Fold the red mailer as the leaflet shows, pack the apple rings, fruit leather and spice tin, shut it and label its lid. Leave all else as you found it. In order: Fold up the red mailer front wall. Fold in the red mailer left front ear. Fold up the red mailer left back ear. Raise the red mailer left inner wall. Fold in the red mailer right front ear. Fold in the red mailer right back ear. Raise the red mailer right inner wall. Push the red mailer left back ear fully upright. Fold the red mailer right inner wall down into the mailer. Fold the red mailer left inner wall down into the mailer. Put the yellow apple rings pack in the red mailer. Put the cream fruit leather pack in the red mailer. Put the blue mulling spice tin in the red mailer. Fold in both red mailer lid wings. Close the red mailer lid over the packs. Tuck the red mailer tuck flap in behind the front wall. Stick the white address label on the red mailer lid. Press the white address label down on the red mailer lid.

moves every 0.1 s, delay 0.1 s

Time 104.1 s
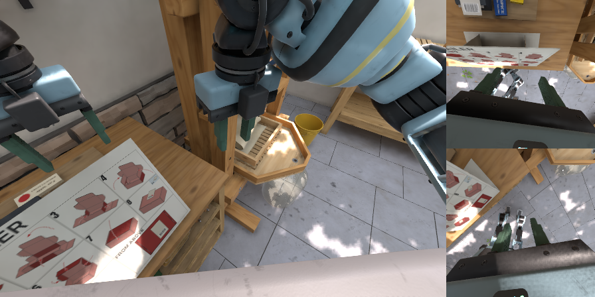C549 R504558303499600499586501550040e575534306 L435557296500600500571500571080e373536267 E495549

hold
E506499
E526496
E558491
E592486
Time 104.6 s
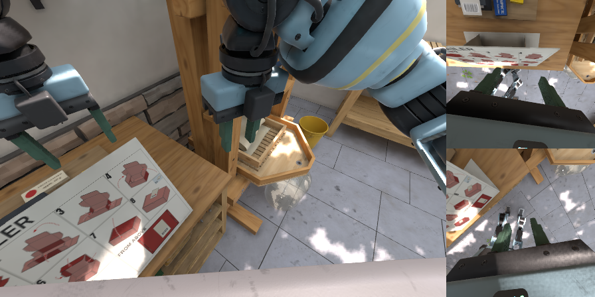C548 R510558302499600499591501542040e581535299 L442557301500600500577500564080e377537278 E500548

E618482
E629480
E623481
E601484
E565490
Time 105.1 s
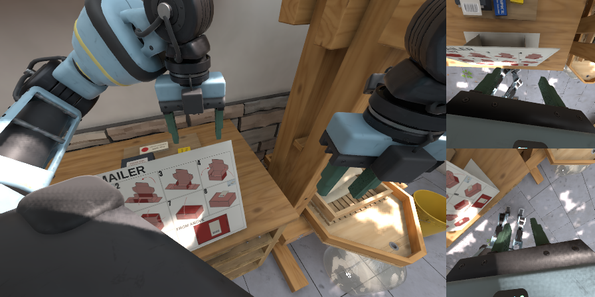C542 R551560280499600500598501481040e607537236 L495559320500600500600500507080e429539339 E536542

hold
hold
hold
hold
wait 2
L494505521500498500500e481494498
